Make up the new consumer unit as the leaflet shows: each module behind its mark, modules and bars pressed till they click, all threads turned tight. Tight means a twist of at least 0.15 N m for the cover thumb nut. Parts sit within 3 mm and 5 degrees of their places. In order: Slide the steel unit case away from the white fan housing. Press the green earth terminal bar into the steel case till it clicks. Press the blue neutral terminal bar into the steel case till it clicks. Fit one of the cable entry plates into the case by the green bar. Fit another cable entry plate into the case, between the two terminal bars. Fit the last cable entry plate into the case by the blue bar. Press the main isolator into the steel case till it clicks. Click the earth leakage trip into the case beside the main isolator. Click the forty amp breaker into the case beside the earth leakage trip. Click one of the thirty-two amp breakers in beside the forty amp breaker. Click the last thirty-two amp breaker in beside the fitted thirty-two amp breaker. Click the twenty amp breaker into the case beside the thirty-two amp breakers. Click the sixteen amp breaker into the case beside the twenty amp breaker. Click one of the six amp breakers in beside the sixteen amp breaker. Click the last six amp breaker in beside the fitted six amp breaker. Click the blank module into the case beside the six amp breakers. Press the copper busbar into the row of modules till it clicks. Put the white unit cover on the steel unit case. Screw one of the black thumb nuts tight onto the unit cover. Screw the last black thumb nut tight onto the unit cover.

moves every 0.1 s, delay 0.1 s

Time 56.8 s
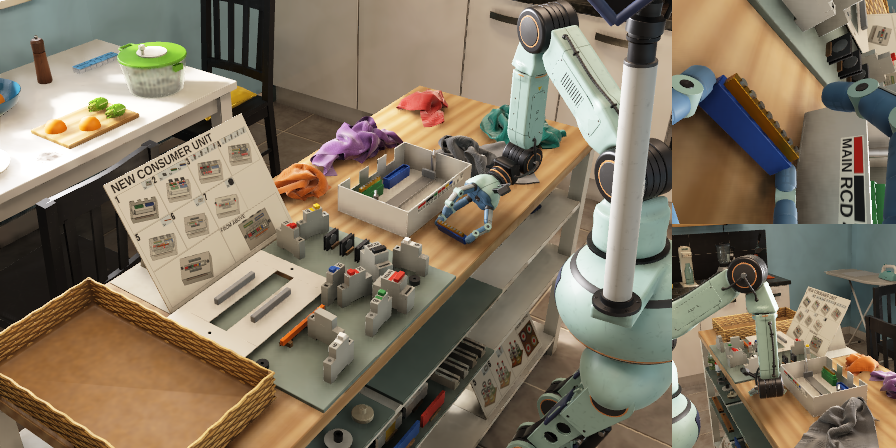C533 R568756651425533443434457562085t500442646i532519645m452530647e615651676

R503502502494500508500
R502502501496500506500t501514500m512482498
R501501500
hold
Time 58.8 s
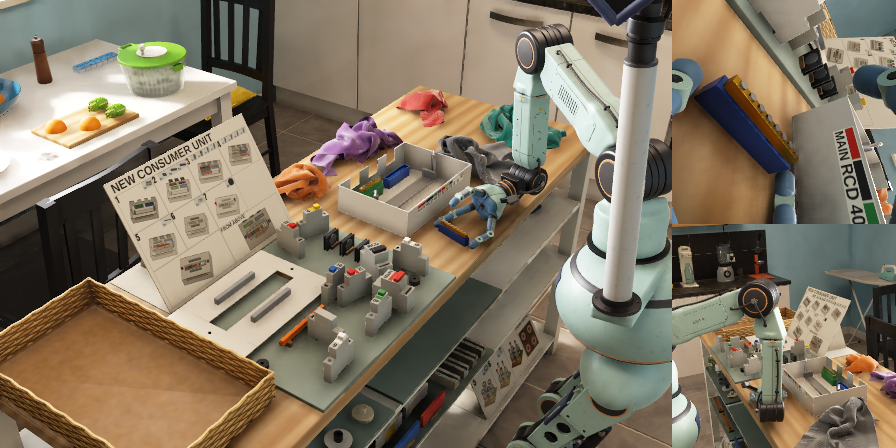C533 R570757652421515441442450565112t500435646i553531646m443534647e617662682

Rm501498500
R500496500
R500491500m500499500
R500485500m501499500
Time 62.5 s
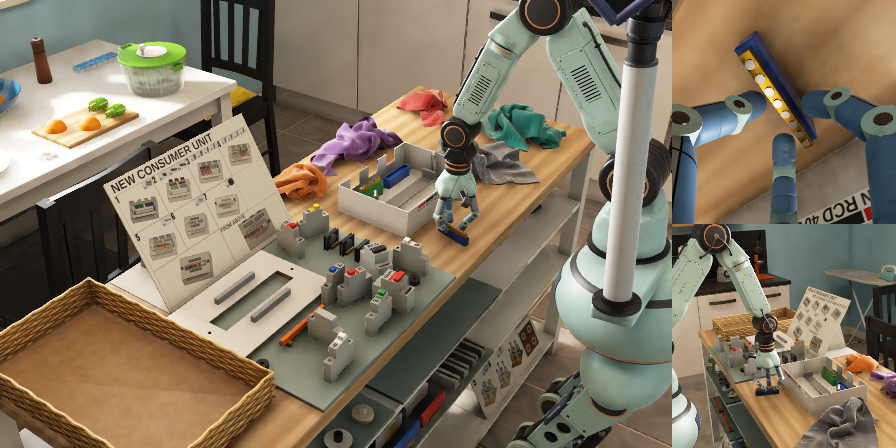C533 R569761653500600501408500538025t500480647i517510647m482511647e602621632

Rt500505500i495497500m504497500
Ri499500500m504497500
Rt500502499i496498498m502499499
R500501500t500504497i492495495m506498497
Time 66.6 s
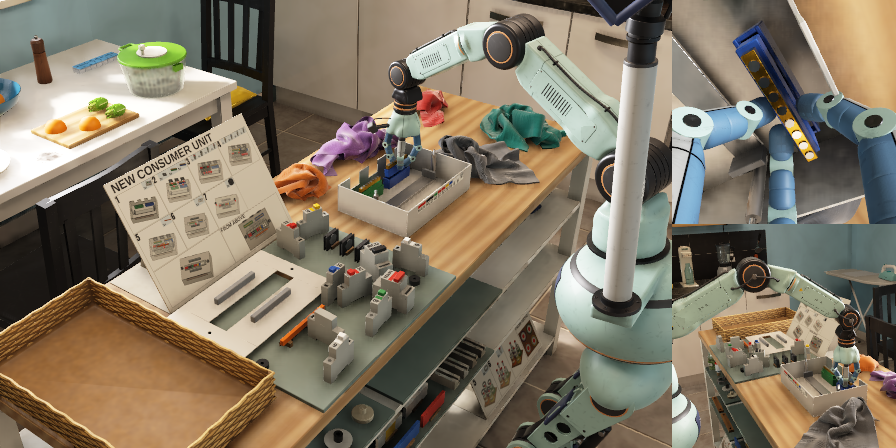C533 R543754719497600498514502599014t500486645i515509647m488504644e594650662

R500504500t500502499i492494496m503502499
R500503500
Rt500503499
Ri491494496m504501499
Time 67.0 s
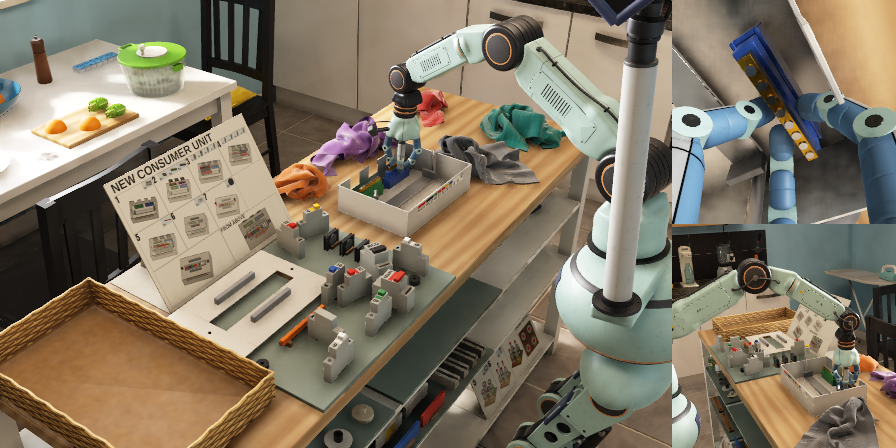C533 R543755719497600499514502599014t500485645i516509647m488505644e594651662

Rt500505498i490493495m505501498
Rt500506497i489493494m506500498
Rt500504498i491494496m505500498
Rt500501500i497498499m501500500
Rt500498500i501501500m499501500
Rt500496500i503502500m497502500
Rm497503500
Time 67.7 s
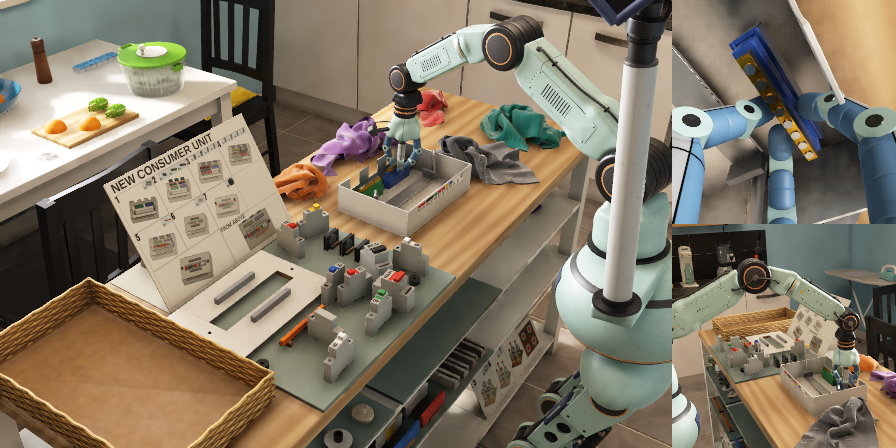C533 R543755719497600499514502599016t500484645i517509647m488504644e594651662

Ri502501500
Rt500499500
R500496500t500499500
R500491500
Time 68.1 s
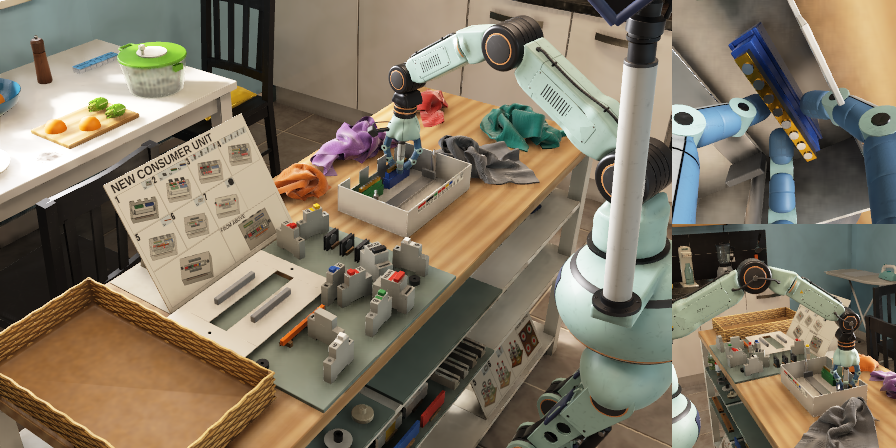C533 R543755719497600499514502599022t500481645i519511647m485507644e594651662

R499485501
R497483502500500499500m499501501
R493489505501500497500t500499501m498502502
R490498507502501497500t500498501m497503502
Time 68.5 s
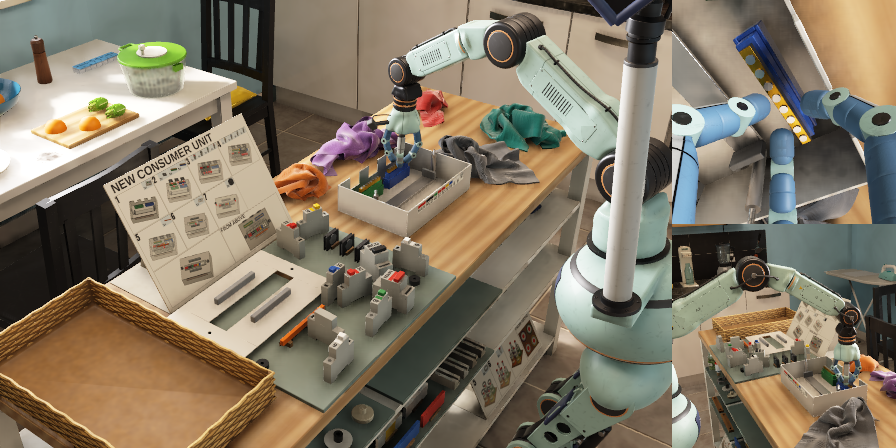C533 R542749720498600499514501599023t500480645i519511647m484507645e593650661

R493505505501501498500
R498508501m498502501
R500509500
R500512500t500499501m498502501
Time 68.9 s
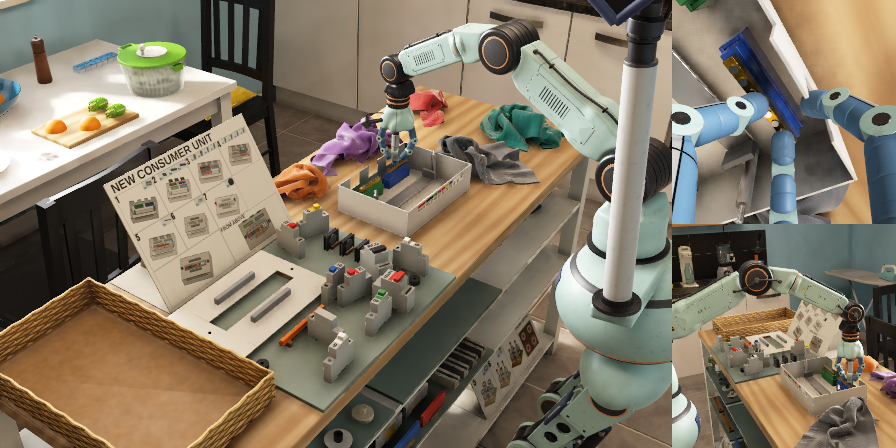C533 R540750722500600500515500599026t500479646i519511647m482509646e592653662

R500513500t500498501
R500514500
Rt500497502m498502502
hold
Rt500499501i496498498m500500501
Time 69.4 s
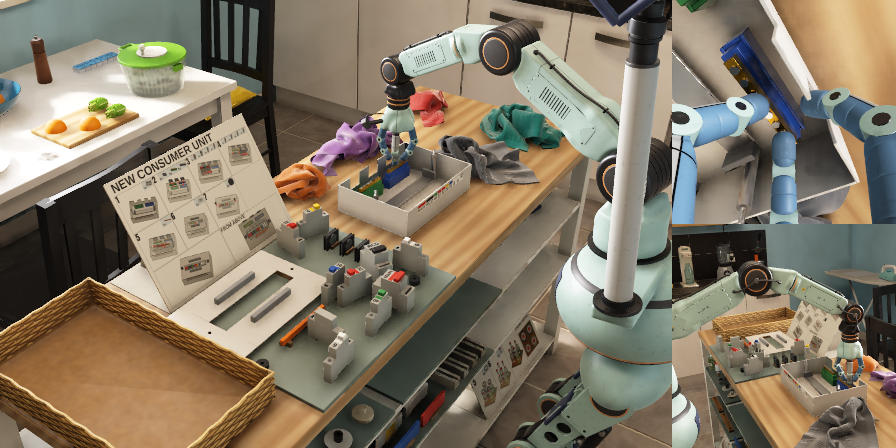C533 R540750721500600500515500599025t500480645i519511647m482510645e592653662

Rt500502499i492496496m505497498
Rt500504499i491495496m507496498
R500508500t500502500i497498498m504498499
R500501501t500497502i505503502m497502502
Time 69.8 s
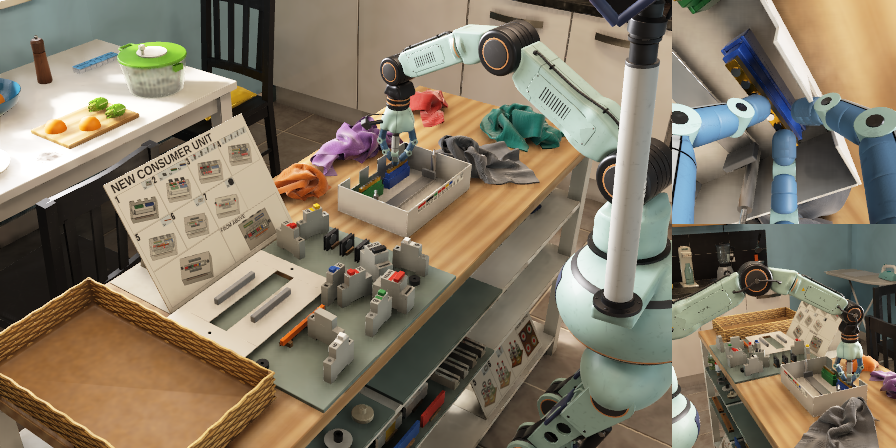C533 R540751721500600499515501599016t500482644i512507643m486508644e592653662

R500488502t500493503i510506503m491505503
R499475498t500493502i509505503
R492471483
R484476468t500501500i500500501m501500500
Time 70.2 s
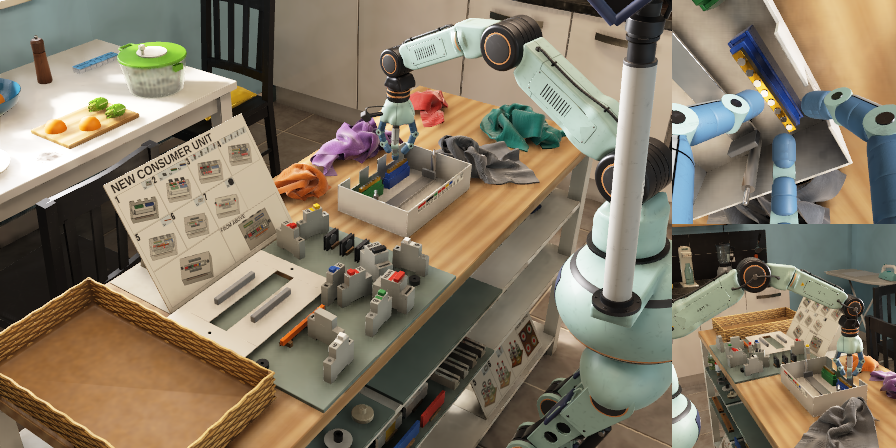C533 R539743720500600500515500599032t500475646i520512646m479512646e593650661

R478486457500499500500t500505499i494497498m506497498
R475496450t500502500i499499500m501499500
R474500448t500502499i496498498m503498499
R473500447500499500500t500499501i502501501m498501501
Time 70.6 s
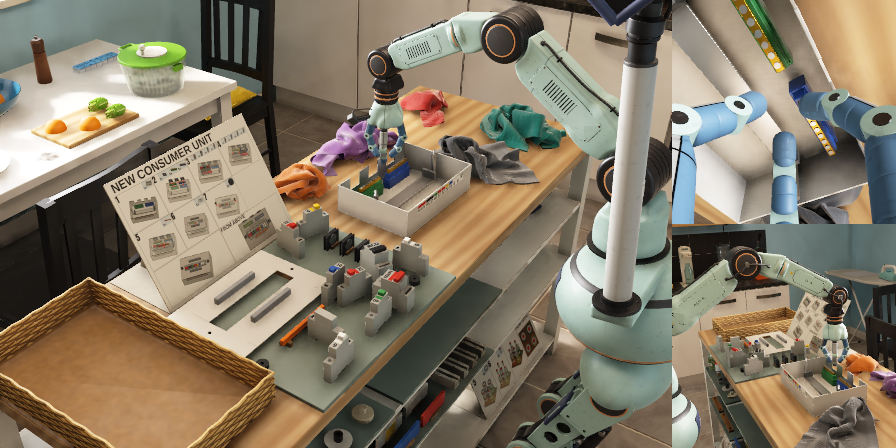C533 R527738698500600501514499599026t500478646i518510646m482511646e589641648

R473500448
R473500447
R474500448499499500500
R474500447
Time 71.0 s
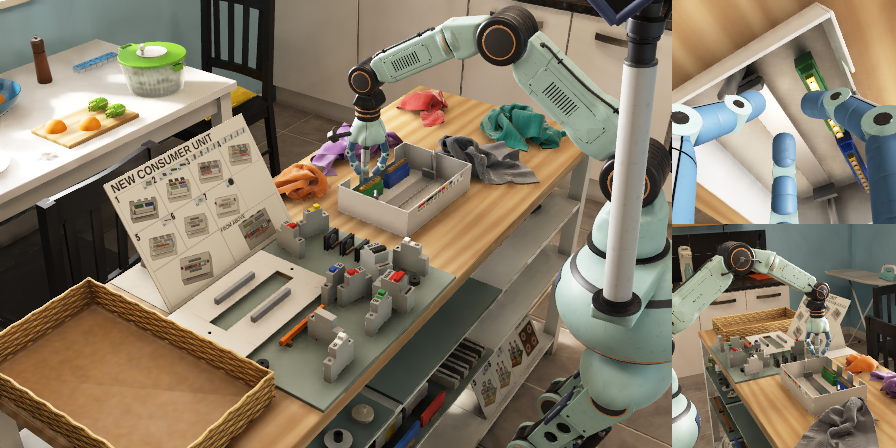C533 R515738675500600501512499599029t500477647i519511647m481511646e584638637

R473501447
R473501447500499500500
R474503449
R476506452
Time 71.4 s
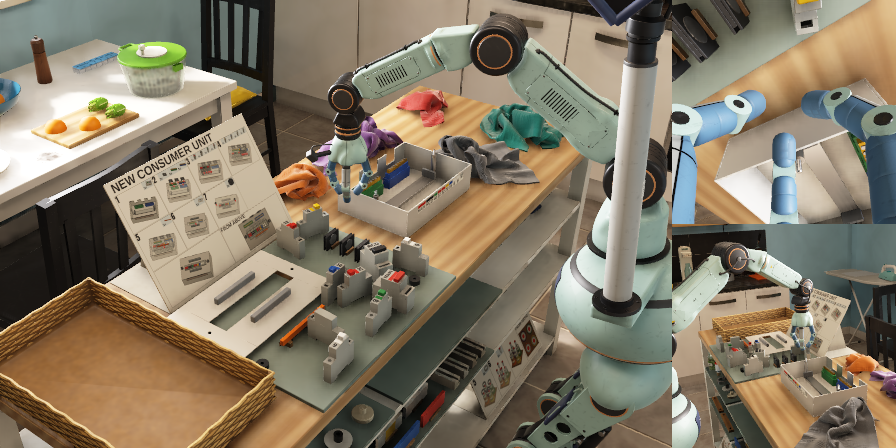C533 R503739652501600501511499599029t500477647i519511647m480511646e578640626

R481513461499499501500
R486518472
R492517486
R497512496
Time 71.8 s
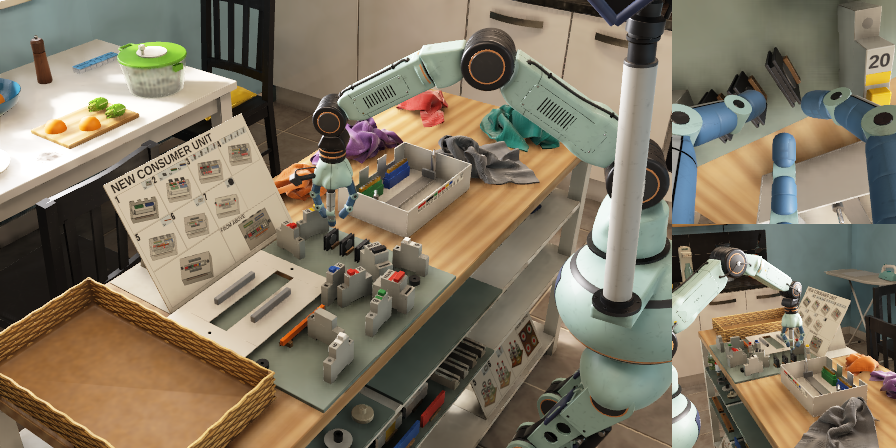C533 R497746639500600501510499599029t500477647i519511647m480511646e573645621

R500506499
R501502500
hold
hold
R500504501
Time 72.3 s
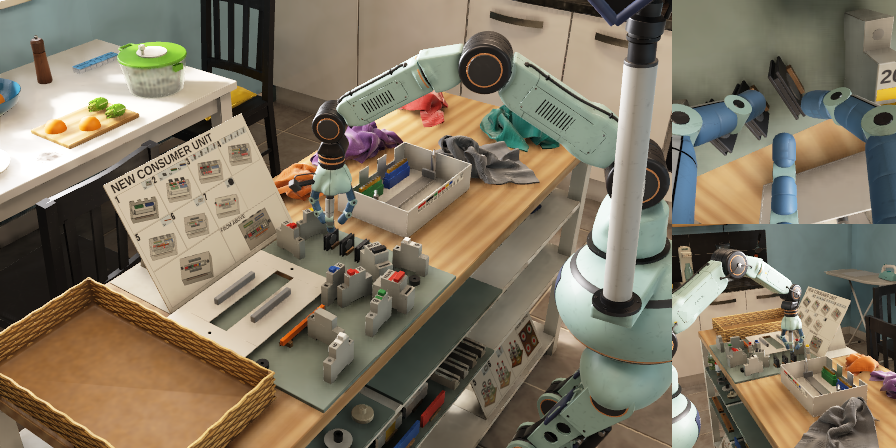C533 R497747639500600500510500599029t500477647i519511647m480511646e572645621

R500508501
R500514500
R500519500500500499500t500506500i496498500m504498500
R500517500
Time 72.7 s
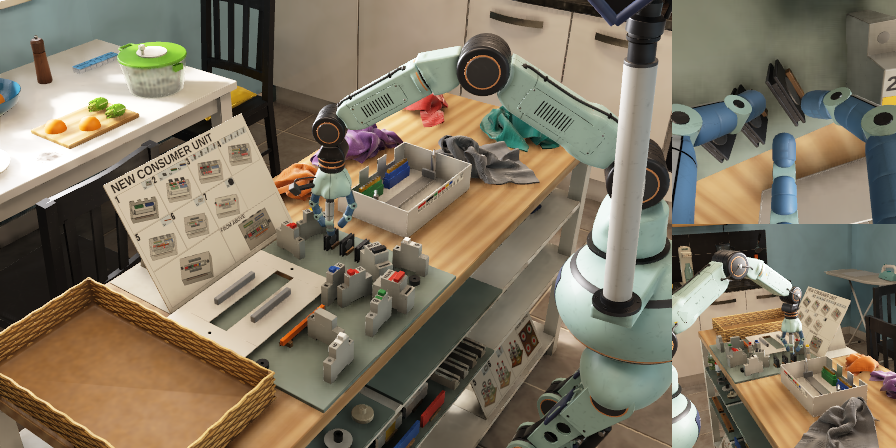C533 R497752639500600500510500599029t500477647i519511647m480511646e571649622

R500512500t500506500i495497500m504498500
Rt500506500i495497500m504498500
R500502500t500506500i495497500m504498500
Rt500500499i500500499m504497500
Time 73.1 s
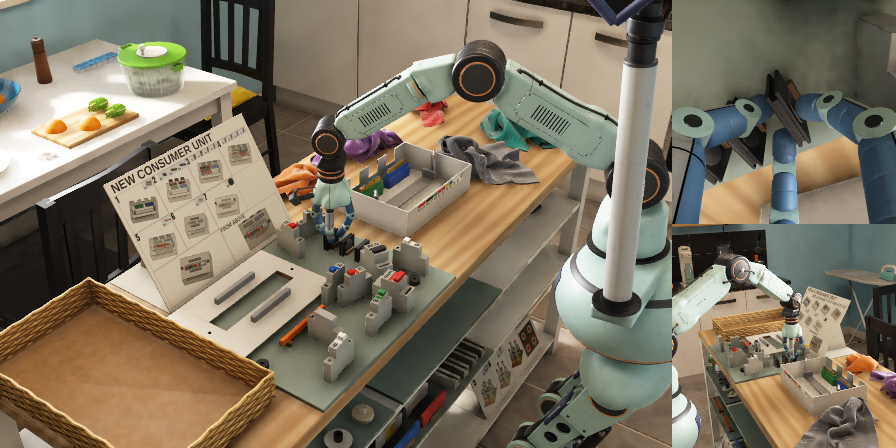C533 R497756639501600500510500599017t500485647i515509647m485509647e570650622

Rt500502499i498498499m501499500
R500500500t500506498i493496497m504498498
R500496500t500510496i489493494m508496495
R500489500t500511495i486491493m511495494
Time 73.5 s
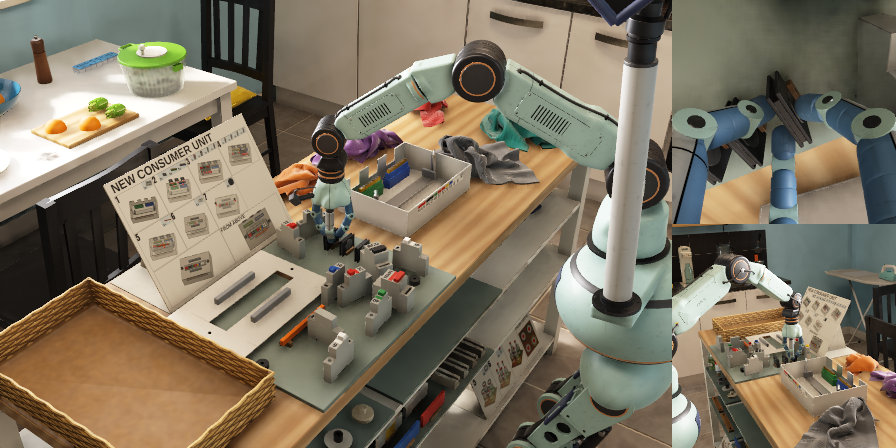C533 R497756639501600500510500599014t500486647i514509647m487507646e570650622

R500478501t500508496i488491493m508497496
R501468504t500506497i492492495m504501499
R504464513501501500500i492491495m503503499
R507464525502501499500i492490495
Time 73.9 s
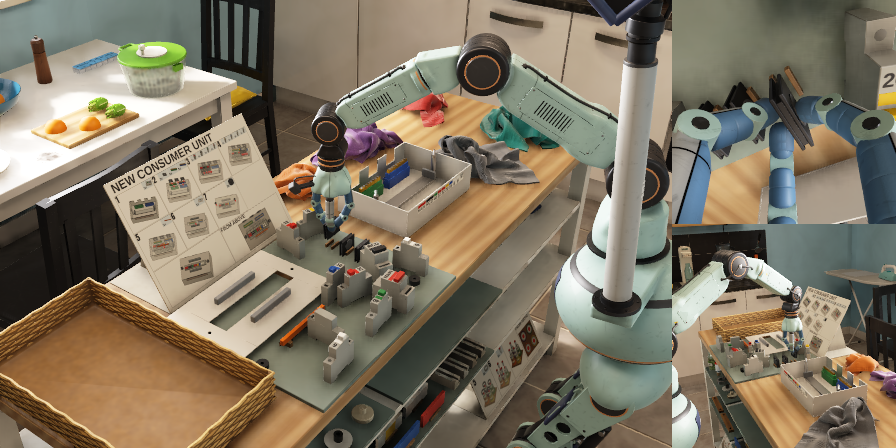C533 R497745640500600500510500599010t500488646i514510647m489504645e574644622

R510474539502501498500i491490494m504503499
R512487550503501497500
R513495557503501497500i491490495m504503500
R514499557503501497500i491489494m504503499
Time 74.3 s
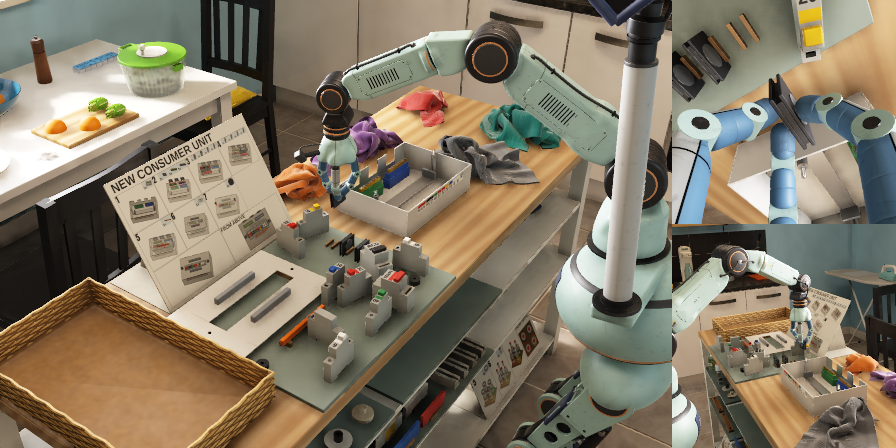C533 R502735659503600504512495599011t500488646i514510647m490505644e577643630

R515501557504501497500t500505498m504504500
R514501556504501498500
R512502550503501498500t500506497
R510503541503501498500m503503499
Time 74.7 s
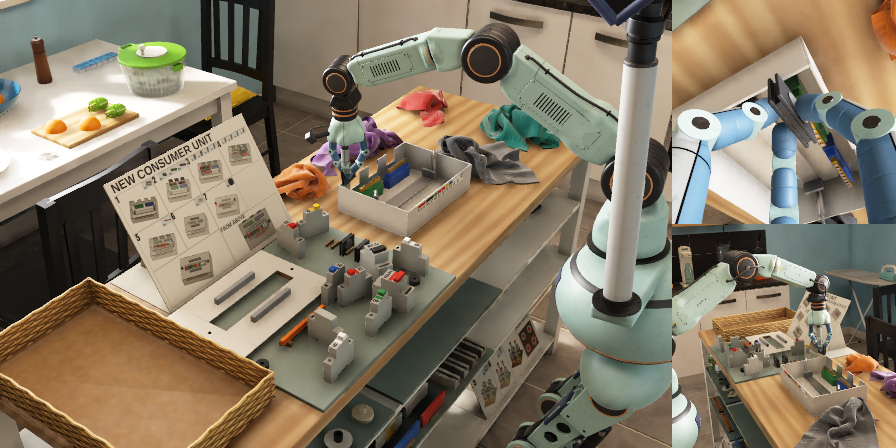C533 R509735684507599508513491599011t500488646i515509647m490506645e578649640

R507505527
R504505513
R501503505
R500500501501500500500t501505498m502503500
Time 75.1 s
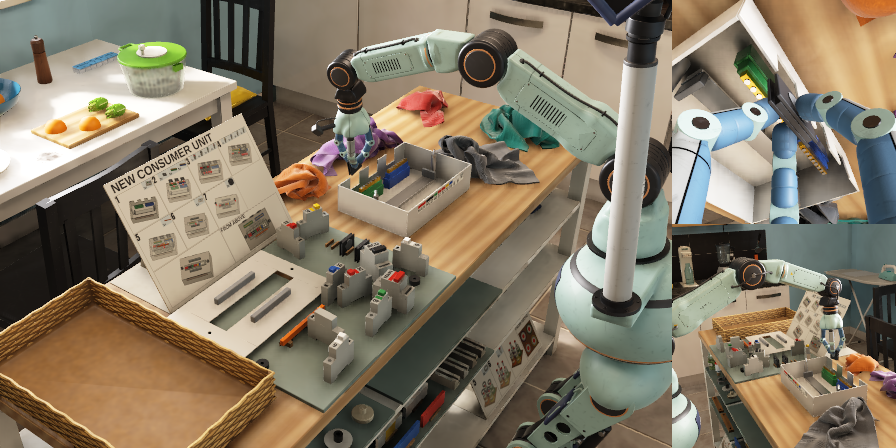C533 R512737694509599510514489598011t500488646i515509647m490506645e578652644

R500500500
hold
R500501500501500500500
R501503498504503504500
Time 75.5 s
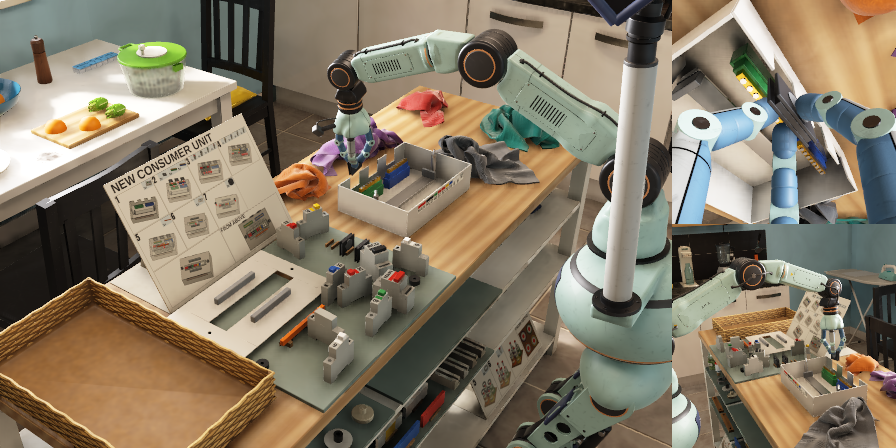C533 R512737694509599511514488598011t500488646i515509647m490506645e578652644

R501505496506506509500
R502504496505505507500t501506497i488489493
R501504498t501507496i487489492m503502499
R500505500500500500500t501505498i489490494m502503500
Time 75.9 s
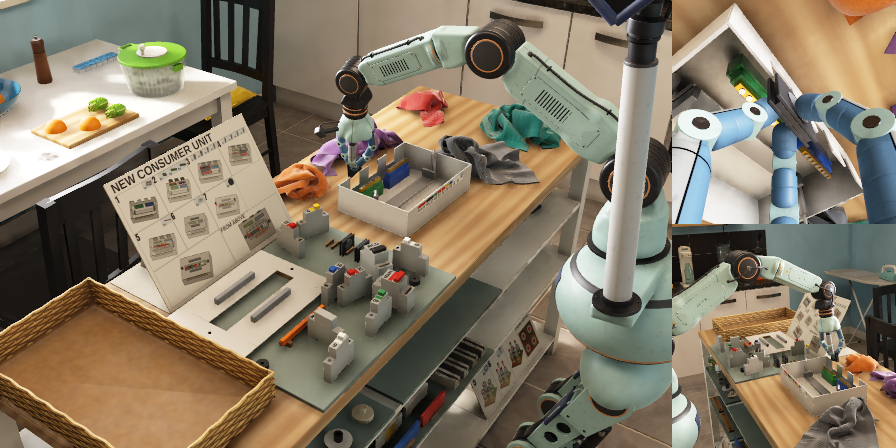C533 R512739693501598518521483596011t500488646i515509647m490506645e581646641

R500504501t501505498i490490494
R499503500t501505498
R499503498t501505497i489490493
R499503498
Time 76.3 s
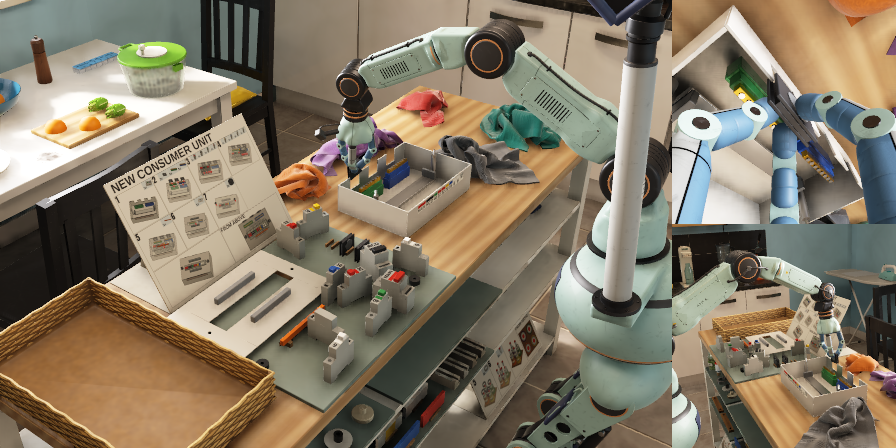C533 R512741693501598517521483596011t500488646i515509647m490506645e580647641

R500503500499500501500
R501505502496500503500
R502506503493500505500
R502508503493500506500
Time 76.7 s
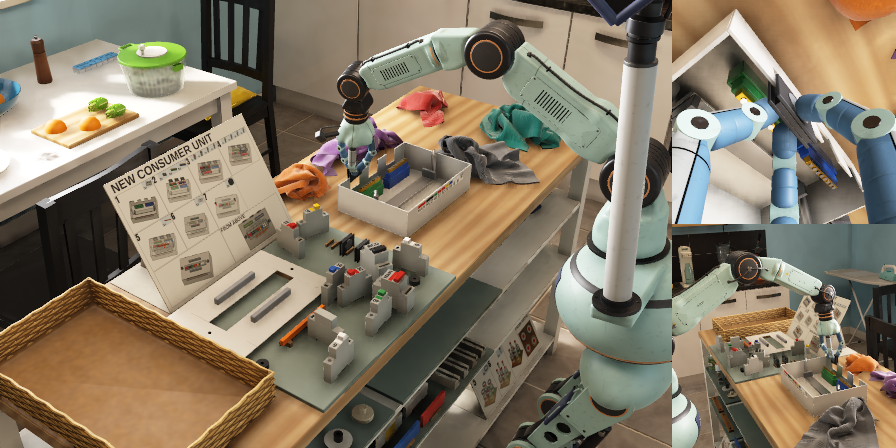C533 R512743693498599513522487597011t500488646i515509647m490506645e581647643

R502510502494500505500
R501511501
R500511500499500501500
R500509500
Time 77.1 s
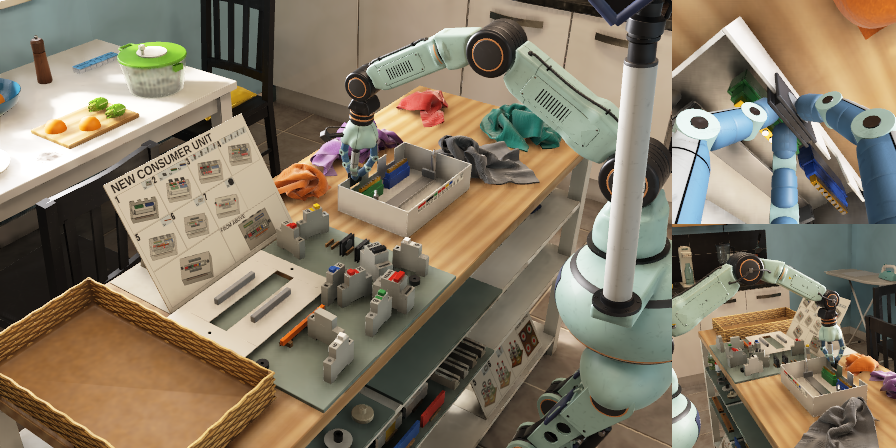C533 R512747694493600507522495597011t500488646i515509647m490506645e582648646

R500507500
R500505500
hold
hold
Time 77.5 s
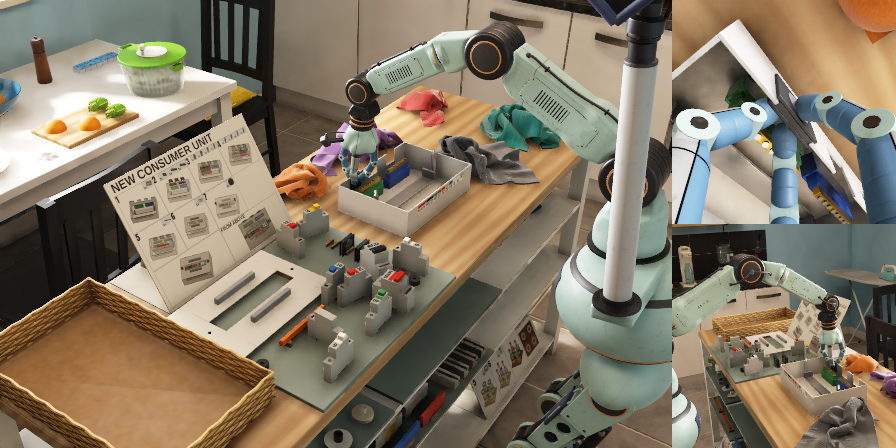C533 R512749694492599507522495597011t500488646i515509647m490506645e581649646

Rt500503499i494495497m501501500
R500502500t500500501i499500500m500499500
Rt500498500i502501500m498501500
Rt500496500i503502500m496503500
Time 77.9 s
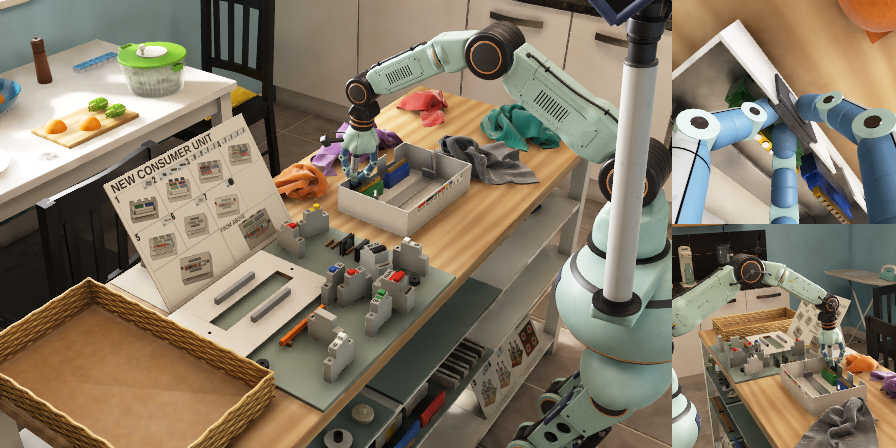C533 R512750694492599507522495597013t500488647i516510648m489506645e581649646

Rt500489499i507503499m491506500
Rt500488500m492505501
Rt500493500i503501499
hold
